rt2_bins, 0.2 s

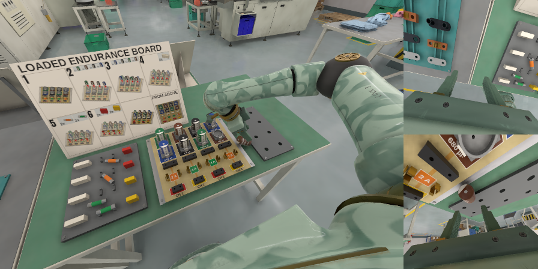R 422 -336 64, -24 -57 -79, 92 -39 0, 47. L 415 435 164, 0 0 -100, 1 -100 0, 58. Base. Head -23 50. Camera 143 -30 495, 60 -25 -76, -39 -92 0

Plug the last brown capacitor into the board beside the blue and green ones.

0 128 127 120 127 126 130 146 128 128 128 128 128 128 121 128 128 128 128 128
